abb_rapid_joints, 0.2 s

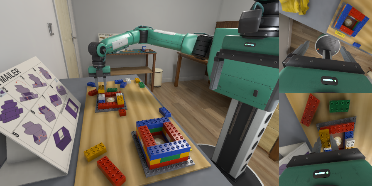R joints 107 63 -115 90 -82 80 -47, 606 -466 78, 0 0 -100, -95 32 0, 30. L joints 108 40 -83 118 -69 100 -99, 455 133 259, 0 0 -100, 0 -100 0, 110. Torso joints 520. Base. Camera 799 264 389, -47 -77 -42, -86 51 3
T_ROB_R: MoveAbsJ [106.8,63.0,-114.9,89.7,-82.4,80.2,-47.1], vmax, fine, tool0;
T_ROB_R: g_MoveTo 30.3;
T_ROB_L: MoveAbsJ [107.7,39.6,-82.6,117.9,-69.1,99.7,-99.0], vmax, fine, tool0;
T_ROB_L: g_MoveTo 110.0;
Set_torso [519.8];
Set_base [0.0,0.0,0.0];

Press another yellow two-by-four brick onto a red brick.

T_ROB_R: MoveAbsJ [105.4,62.7,-115.0,89.6,-82.9,78.8,-47.0], vmax, fine, tool0;
T_ROB_R: g_MoveTo 20.4;
